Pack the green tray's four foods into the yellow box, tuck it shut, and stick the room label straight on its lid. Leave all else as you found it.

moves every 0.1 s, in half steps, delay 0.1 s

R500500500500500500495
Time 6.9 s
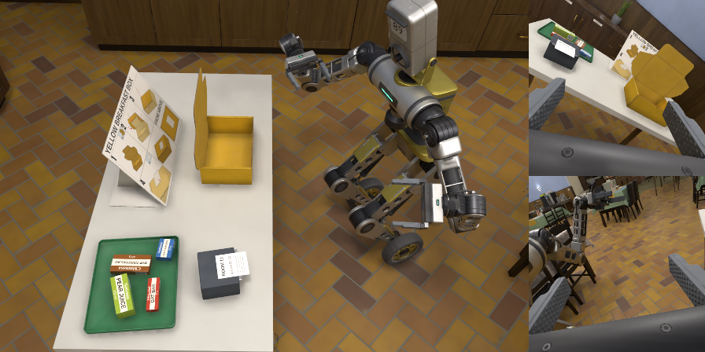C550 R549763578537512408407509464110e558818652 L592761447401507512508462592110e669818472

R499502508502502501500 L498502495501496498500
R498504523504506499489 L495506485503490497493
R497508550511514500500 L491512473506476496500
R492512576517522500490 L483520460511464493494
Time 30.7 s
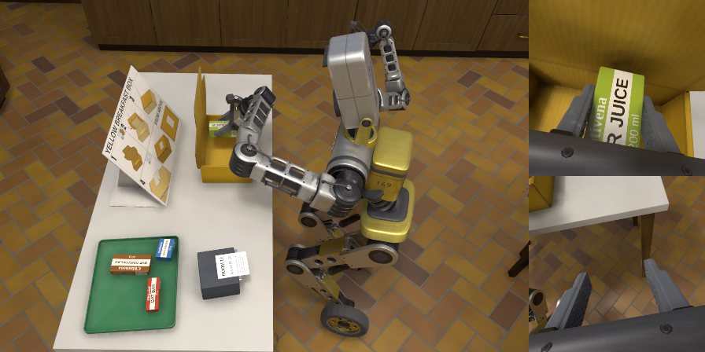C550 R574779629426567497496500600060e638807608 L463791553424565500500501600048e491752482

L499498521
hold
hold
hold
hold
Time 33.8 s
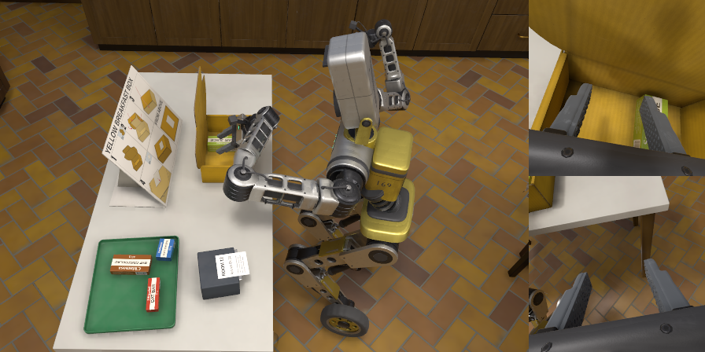C550 R574779629426567497496500600060e638807608 L466792526425565507497486599055e486754453

L491500382506474494497
L485504382505472493500e519504405
L481504383505470493500
L476506383503468492500
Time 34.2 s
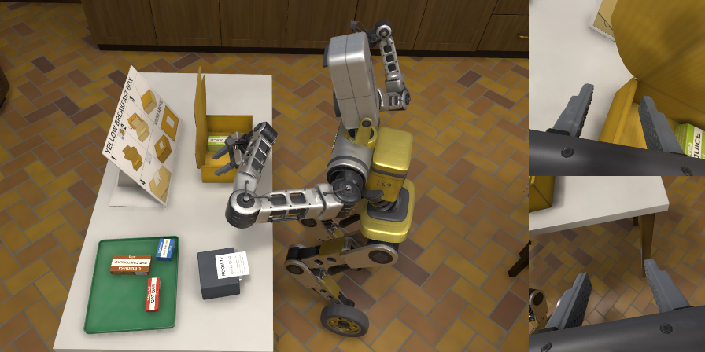C550 R574779629426567497496500600060e638807608 L464792504427568498481482596052e489755437

L472506384501466492500
L467508386499464491500
L464508387496462492500e531508443
L462508388494460494500e529502455
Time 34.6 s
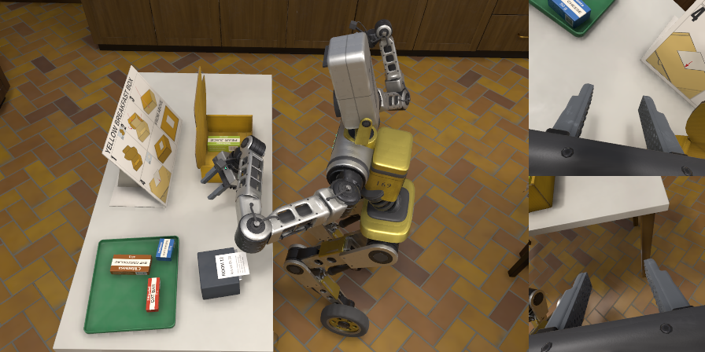C550 R574779629426567497496500600060e638807608 L457794480434572481456483588052e495758420

L456508391494460494497
L453510394494458494500
L451510395491456495500
L447510398489456494500
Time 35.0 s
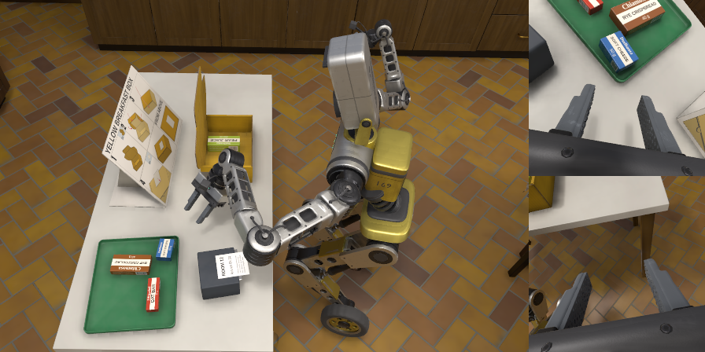C550 R574779629426567497496500600060e638807608 L448796457447574459431490572049e501760411

L445508399489454496500
L442508402488452498500
L440508406488450498500e479498529
L440510408488448498500e472498541
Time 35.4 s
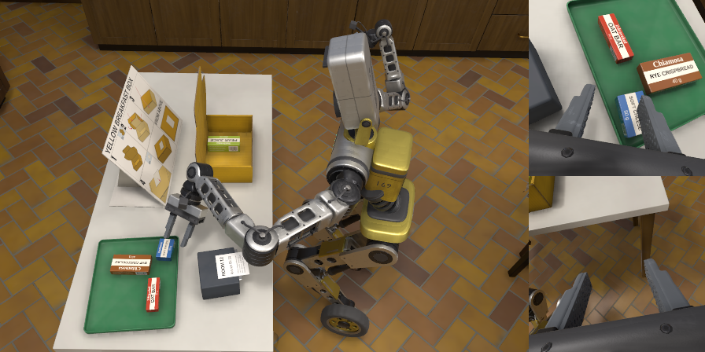C550 R574779629426567497496500600060e638807608 L435798433471571436408498540049e499761414

L441508415487448500500e464500557
L452506427487452500500
L460502439490456503500
L473502456493466502500
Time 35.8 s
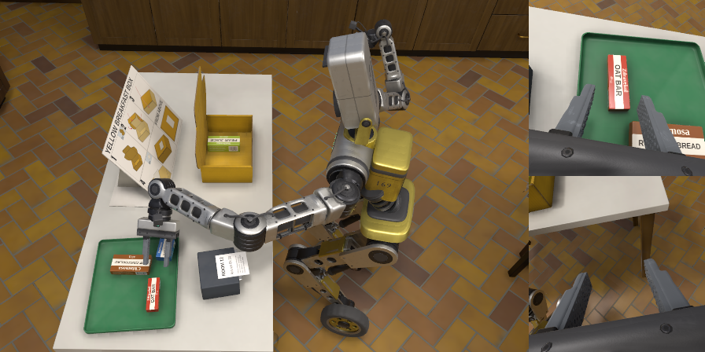C550 R574779629426567497496500600060e638807608 L425799418495566425400501508049e493761423

L484502473496478501500
L493500489497488501500
hold
hold
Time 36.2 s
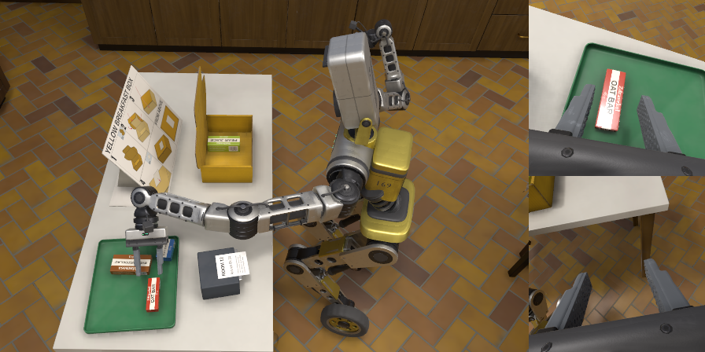C550 R574779629426567497496500600060e638807608 L423799412506564424400500492049e489763434

hold
L500508494
L500518487
L502534477
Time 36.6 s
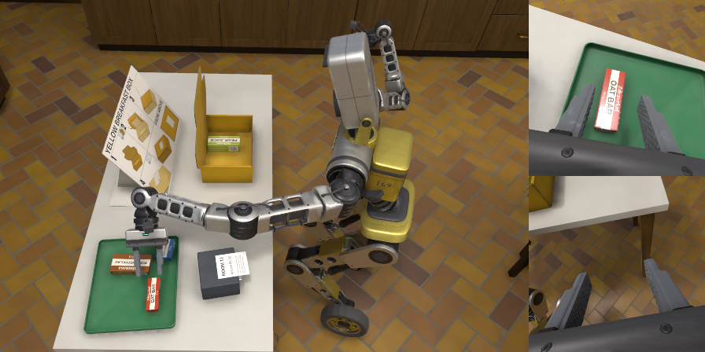C550 R574779629426567497496500600060e638807608 L423801411506564424400500493049e489764433

L503546469
L503552469
L501550479
L500544487
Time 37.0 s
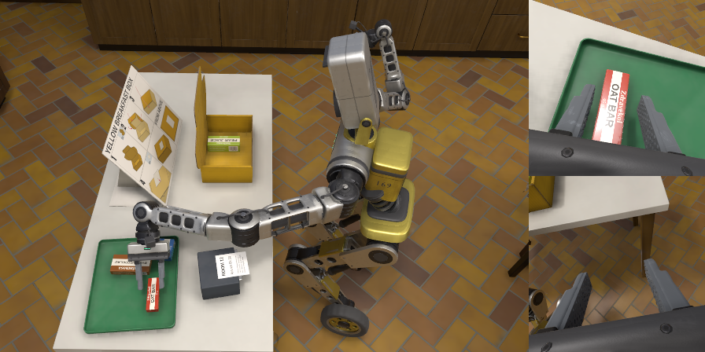C550 R574779629426567497496500600060e638807608 L423810406506564424400500493049e490767430

L502536490
L500526494
L499516497
L500508500
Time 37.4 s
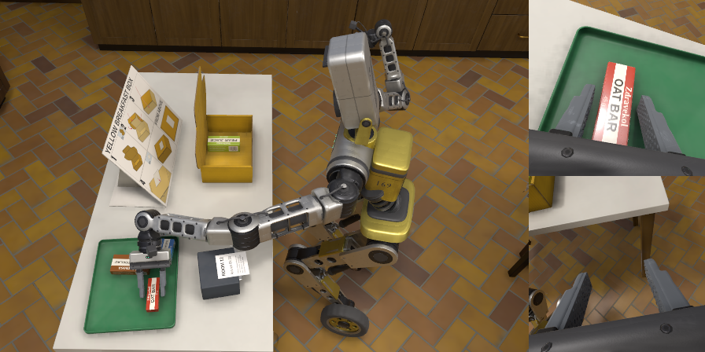C550 R574779629426567497496500600060e638807608 L423817404506564424400500493049e490771430

hold
hold
L500500500500500500471
hold
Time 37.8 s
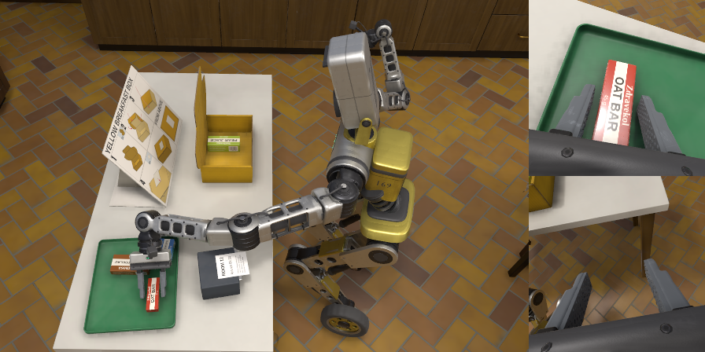C550 R574779629426567497496500600060e638807608 L423818404505564424400500493038e490771430

hold
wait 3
L500488500
L502472501502502501500
L506450506504508501500
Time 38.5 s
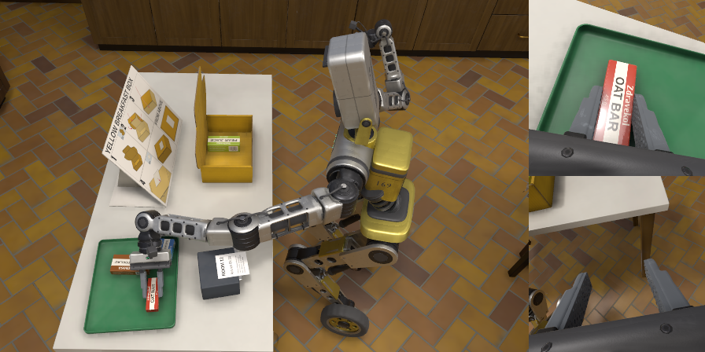C550 R574779629426567497496500600060e638807608 L423816404505564424400500493033e490770429

L514436516506516500500
L528444535511526500500
L542460554515532501500
L552470568516534502500
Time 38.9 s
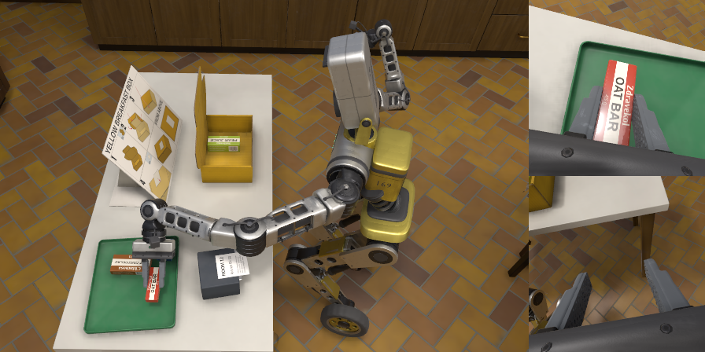C550 R574779629426567497496500600060e638807608 L426806408496568427400499505033e495765420

L558470580519536500500
L559472591518536502500
L559476596518534504500
L556478599516534504500
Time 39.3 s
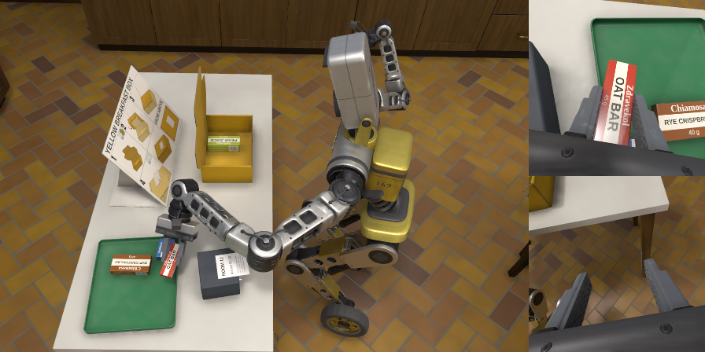C550 R574779629426567497496500600060e638807608 L438799424476576440405495531033e503762408

L555480601516534504500e506488496
L552482604513532505500e499484502
L549484605512532507500
L544486607510532508500
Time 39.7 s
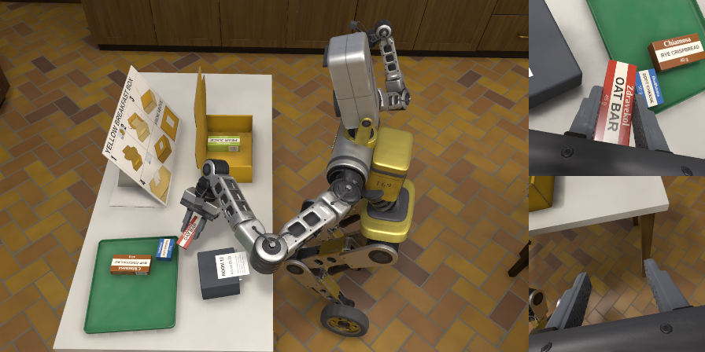C550 R574779629426567497496500600060e638807608 L450795445460580456416487552033e505760406

L543486611508530507500e474474535
L540488612505530508500e472456547
L537488611504530508500e471454556
L535492610501530509500e472452566
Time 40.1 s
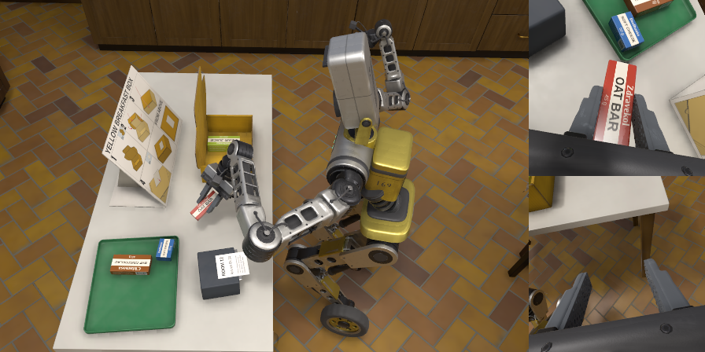C550 R574779629426567497496500600060e638807608 L459791468446579471431479569033e500755413

L531494613499528508500e470454576
L529494615498528510500e471464587
L523494613497528509500e472474594
L519496613492528510500e477478600
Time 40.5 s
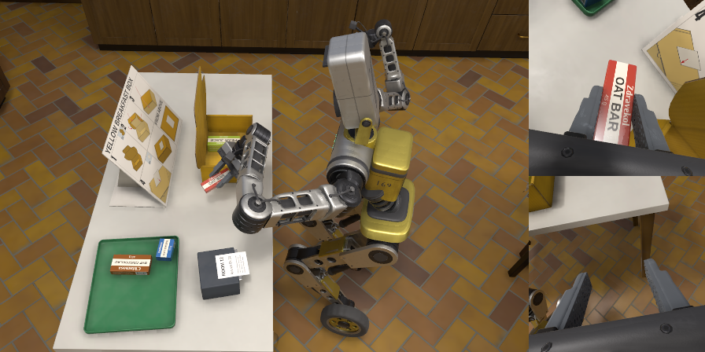C550 R574779629426567497496500600060e638807608 L466790495435574484450475583033e492744435

L516500614490528509500e490464605
L514504615488528509500e500466606
L509502616487528508500e503480605
L505506615485528507500e506496606
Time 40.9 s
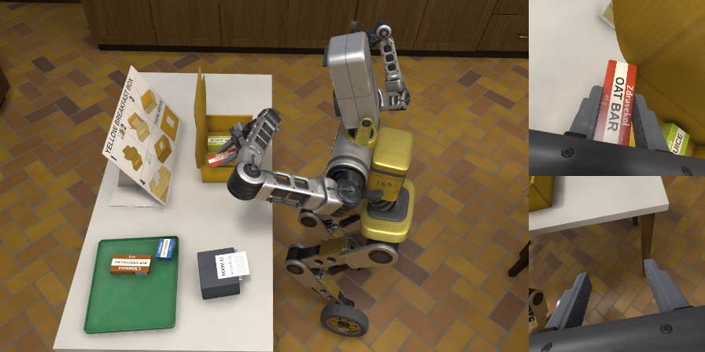C550 R574779629426567497496500600060e638807608 L469790519428569492470480593033e491739458

L502506613483528507500
L498508612481526506500
L494508606479526505500
L496508588482524504500
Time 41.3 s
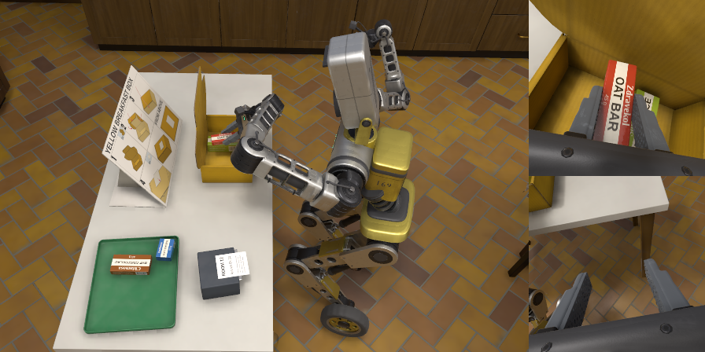C550 R574779629426567497496500600060e638807608 L470791543424565497489492599033e494740479

L497504561489518502500
L499502533496512501500
L500500513
hold
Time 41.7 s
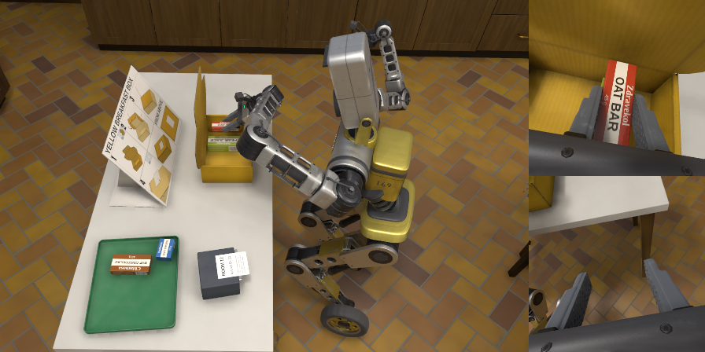C550 R574779629426567497496500600060e638807608 L469792555423564501501500600033e496741486

hold
hold
L496510499
L492524499
L485546501
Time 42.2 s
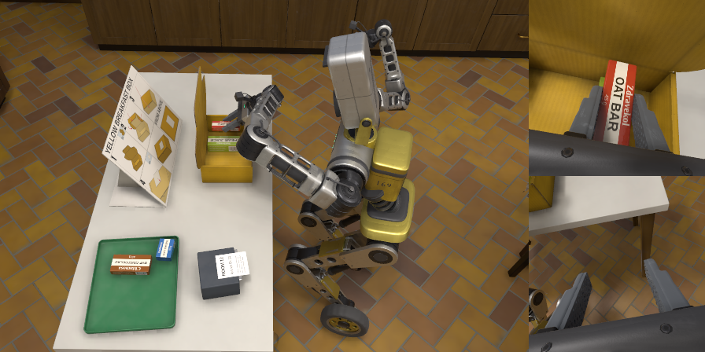C550 R574779629426567497496500600060e638807608 L469793555423564501501500600033e496742486

L480560501
L487556502
L494544500
L500530500
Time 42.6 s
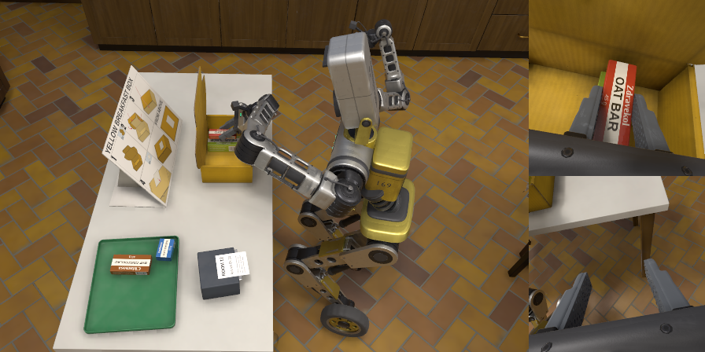C550 R574779629426567497496500600060e638807608 L466804555423564501501500600033e495748487

L500518500500500500511
hold
L500502500
hold
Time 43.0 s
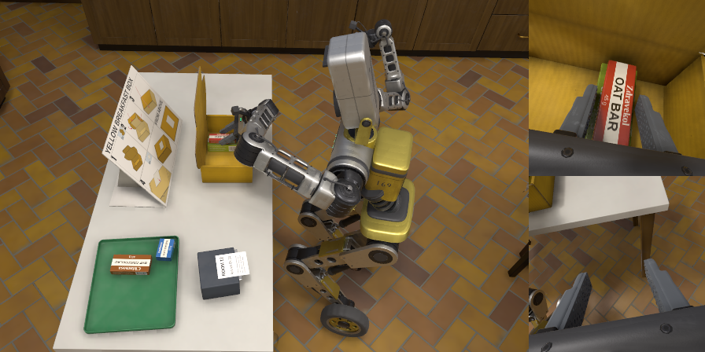C550 R574779629426567497496500600060e638807608 L466808555423564501501500600044e494750488

hold
hold
L503486499
L508468496500500500504
L516448485501502496500
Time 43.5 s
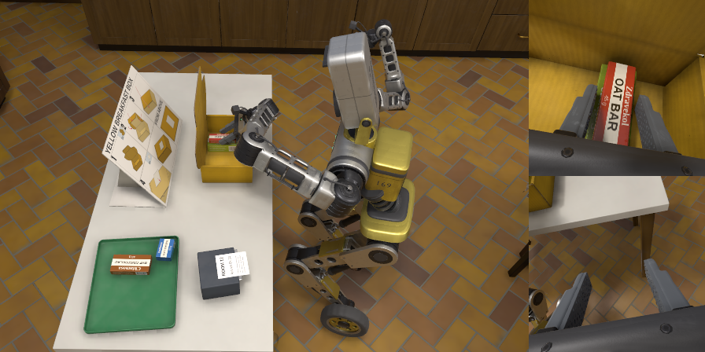C550 R574779629426567497496500600060e638807608 L466805555423564501501500600048e494748487

L524438468502504490505e498454457
L529448438504504484500
L528468410507506481504
L519482394507506479500
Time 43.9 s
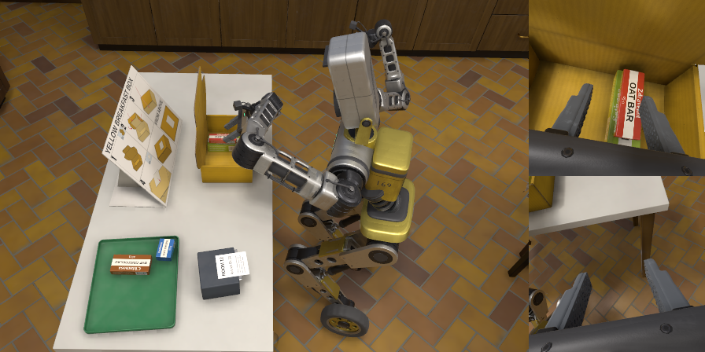C550 R574779629426567497496500600060e638807608 L472795543430571506504496600057e492741471

L510486391506504479503
L499490391502504482500
L489492390504504484503
L478494390503502486500e521516365
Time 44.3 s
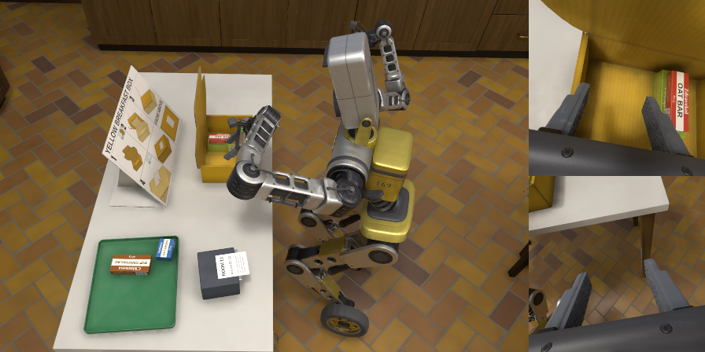C550 R574779629426567497496500600060e638807608 L473792523439579510507492599063e491741450

L469496391502502488500e533520374
L461498395499502491500e539526386
L456502397498500493505e543532399
L449502401e544534412
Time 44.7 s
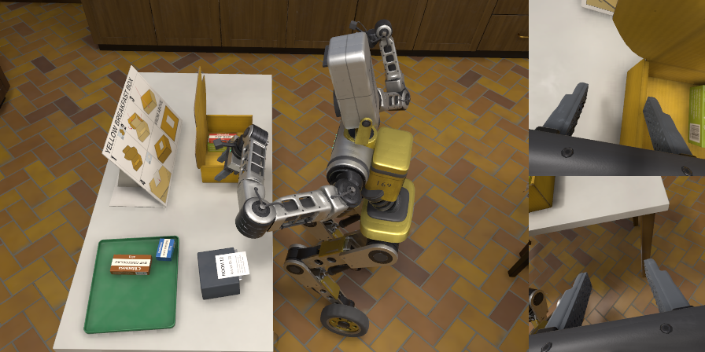C550 R574779629426567497496500600060e638807608 L465792497446583512508490599068e499747418

L442502402499500497500e544536425
L436504405496500499500e541532438
L433506408496498501505e537528452
L429508413497498503500e530526464
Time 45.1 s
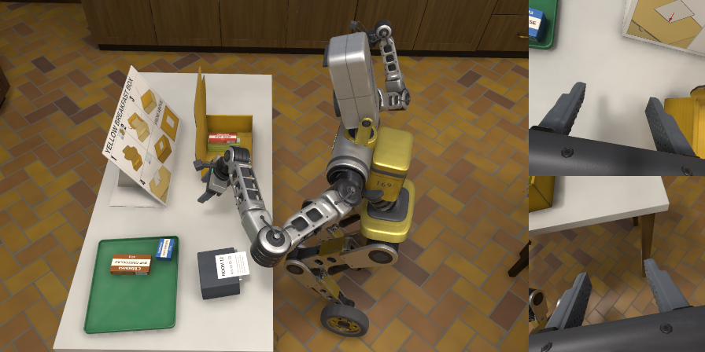C550 R574779629426567497496500600060e638807608 L453792479447584511508491599073e506753407

L427510414497498503500e525520473
L422508417496498505500
L419506418496496505500
L418510420495496507500
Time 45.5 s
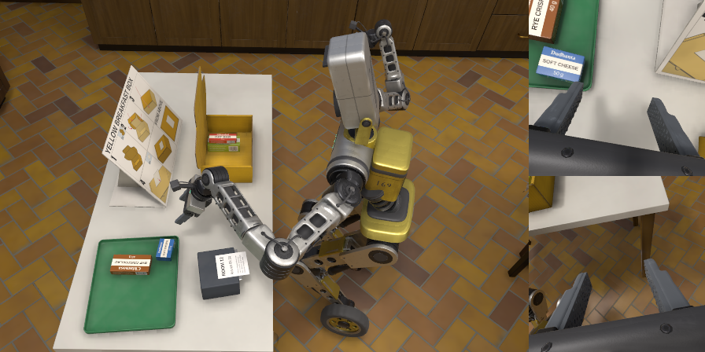C550 R574779629426567497496500600060e638807608 L435794459445583508506494600073e512758400

L418510421495496507500
L416510425495496507500
L416510427495498507500
L419510428495498507500
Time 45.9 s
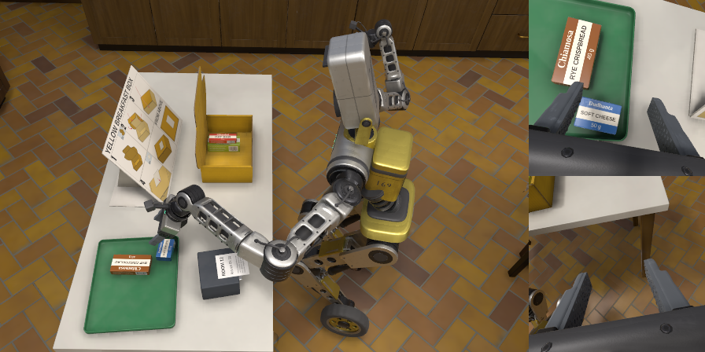C550 R574779629426567497496500600060e638807608 L418797442441581504504498600073e510760401

L429506432495496507500e481494519
L448504449
L469500468
L486500486
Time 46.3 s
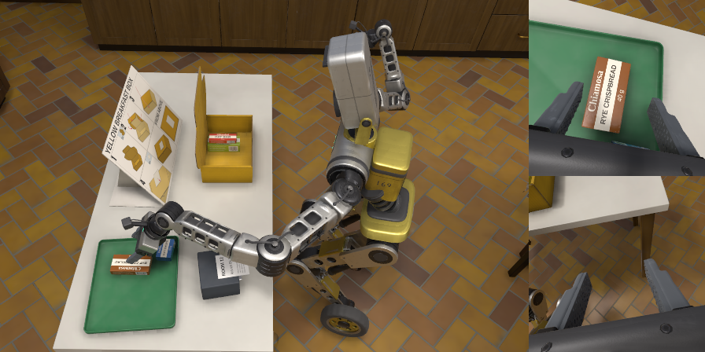C550 R574779629426567497496500600060e638807608 L407798431439579502503500600073e508759404

L495498496
hold
hold
L496510501
L489522500
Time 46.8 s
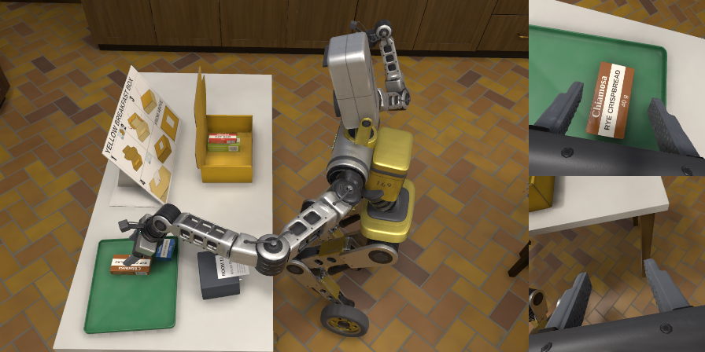C550 R574779629426567497496500600060e638807608 L406798430439579502502500600073e507759404

L480540501
L477552500
L478556501
L483554500
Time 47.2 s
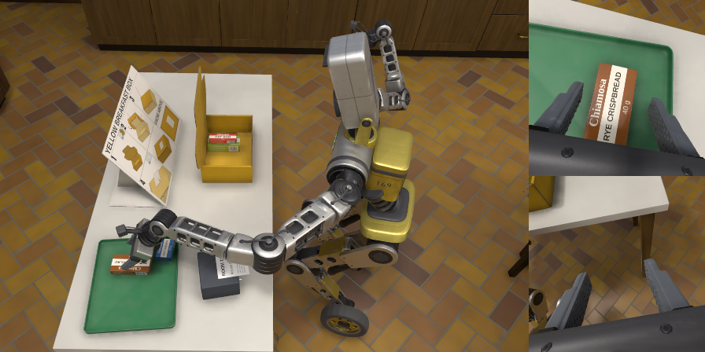C550 R574779629426567497496500600060e638807608 L402805430439579501502500600073e504762407

L489546500
L492538499
L496526501
L497518501
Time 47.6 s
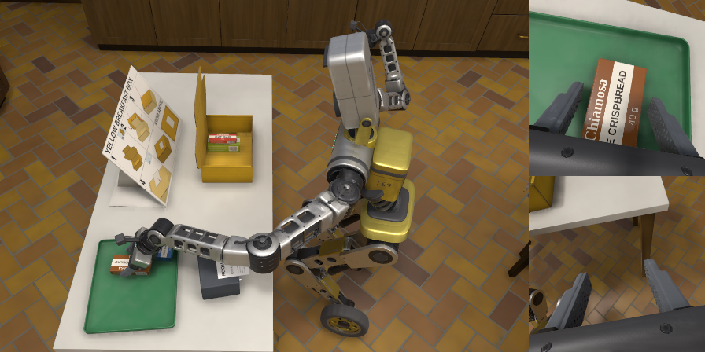C550 R574779629426567497496500600060e638807608 L399816430439579502502500600073e502765409

L500508500
hold
hold
L500500500500500500470
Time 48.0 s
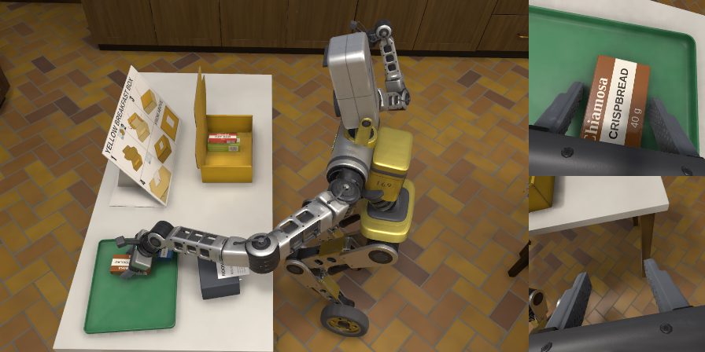C550 R574779629426567497496500600060e638807608 L399818430439579502502500600073e502766410

hold
hold
hold
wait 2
L500488500
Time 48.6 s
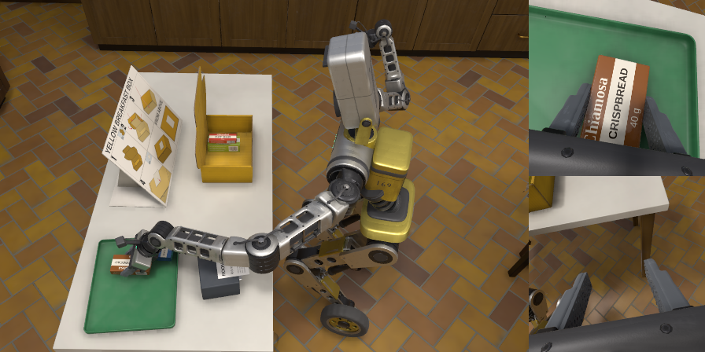C550 R574779629426567497496500600060e638807608 L399818430439579502502500600056e502766410

L502474501
L507448505499500502500
L518432509
L544432524
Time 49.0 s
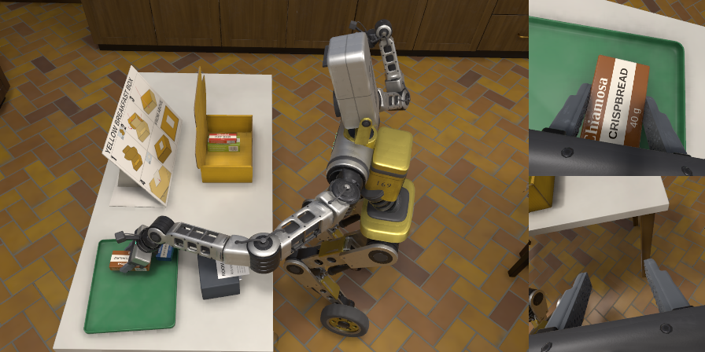C550 R574779629426567497496500600060e638807608 L400810431438579501502500600056e502764409

L571444538
L583456547
L585464552
L586470556e530488477
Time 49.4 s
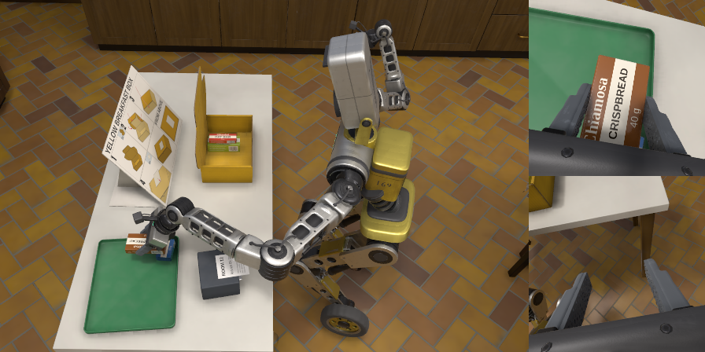C550 R574779629426567497496500600060e638807608 L417798440438578501502500600056e511761400

L587472559
L586474563
L583478566
L580480567
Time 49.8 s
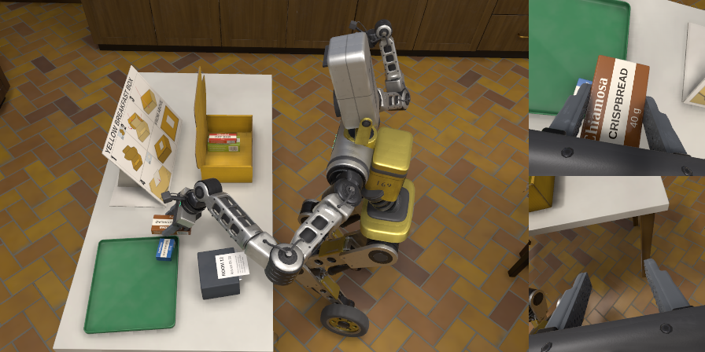C550 R574779629426567497496500600060e638807608 L435792453438578501502500600056e515759398

L579480571
L577484575
L575486580e472470530
L570488583e465460543
